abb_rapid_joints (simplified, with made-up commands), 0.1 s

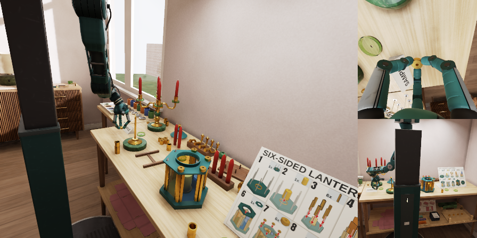R joints -66 18 63 -38 -94 -70, 295 309 64, 0 0 -100, -75 67 0, 19, tips 0 -19 152, 15 9 152, -15 9 152. Torso joints 832. Base. Camera -101 -814 544, 58 75 -33, 81 -58 9
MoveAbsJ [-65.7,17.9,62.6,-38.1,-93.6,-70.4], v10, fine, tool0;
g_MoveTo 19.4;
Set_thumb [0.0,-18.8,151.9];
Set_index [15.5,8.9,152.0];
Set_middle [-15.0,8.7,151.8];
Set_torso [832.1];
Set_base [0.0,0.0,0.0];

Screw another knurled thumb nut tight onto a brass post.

MoveAbsJ [-65.6,16.5,71.4,-38.6,-99.5,-75.2], v400, fine, tool0;
g_MoveTo 4.4;
Set_thumb [0.0,-7.3,146.4];
Set_index [0.5,-0.6,143.5];
Set_middle [-1.5,0.2,144.3];
